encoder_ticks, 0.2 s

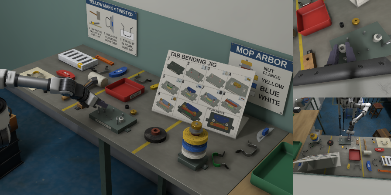R joints -92 96 99 120 128 42 -53, 764 241 867, 76 7 -65, 9 -100 0, 20. Torso joints 566. Base. Camera 113 -1139 1816, 46 72 -52, 85 -53 2
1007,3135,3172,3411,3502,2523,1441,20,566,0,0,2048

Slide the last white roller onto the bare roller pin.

1008,3134,3181,3410,3514,2517,1433,0,565,0,0,2048
